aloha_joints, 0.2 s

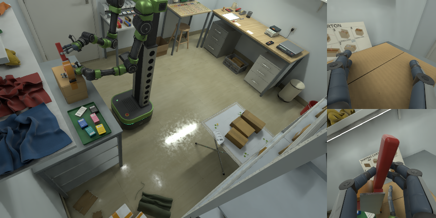R joints -30 9 120 7 -43 108, 641 24 431, 95 -6 -30, -15 -95 -27, 17, tips 0 -18 144, 12 18 147, -12 12 146. L joints -7 7 87 75 -73 13, 639 -17 227, 78 -59 -22, -62 -78 -8, 126, tips 0 75 146, 12 -74 147, -12 -75 146. Torso joints 715. Base. Camera 809 1331 1333, -46 -43 -77, -81 57 16
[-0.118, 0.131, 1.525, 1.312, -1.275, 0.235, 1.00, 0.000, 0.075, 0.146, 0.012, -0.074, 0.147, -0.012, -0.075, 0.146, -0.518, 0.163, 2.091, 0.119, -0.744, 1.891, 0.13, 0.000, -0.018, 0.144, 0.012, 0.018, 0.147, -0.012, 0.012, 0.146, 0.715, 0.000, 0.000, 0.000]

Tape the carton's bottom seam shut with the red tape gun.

[-0.166, 0.062, 1.643, 1.178, -1.150, 0.300, 1.00, 0.000, 0.076, 0.146, 0.012, -0.073, 0.147, -0.012, -0.076, 0.146, -0.498, 0.150, 2.099, 0.148, -0.739, 1.873, 0.01, 0.000, 0.013, 0.129, 0.012, -0.015, 0.130, -0.012, -0.010, 0.134, 0.715, 0.000, 0.000, 0.000]
